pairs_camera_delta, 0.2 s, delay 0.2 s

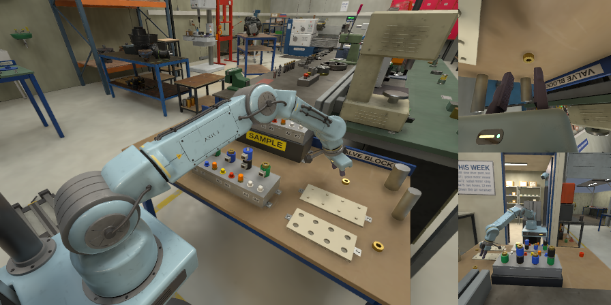R 418 56 813, 41 71 57, -21 -54 82, 36. Base. Camera 572, 0 -84 -55

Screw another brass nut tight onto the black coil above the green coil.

position x=+46 y=+26 z=+26 rotation rx=+2.1 ry=-16.2 rz=-16.5 | base forward=+0 left=+0 turn_left=+0.0
